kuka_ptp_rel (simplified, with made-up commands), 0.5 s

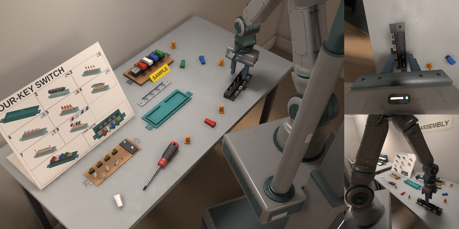R joints -9 22 -4 130 2 27 54, 434 33 67, 1 -1 -100, 78 63 0, 38. Torso joints 493. Base. Camera -538 646 1076, 63 -22 -75, -33 -95 1

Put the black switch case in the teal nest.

PTP_REL {A1 0.75, A2 4.53, A3 0.81, A4 0.03, A5 1.11, A6 -4.45, A7 -1.01}
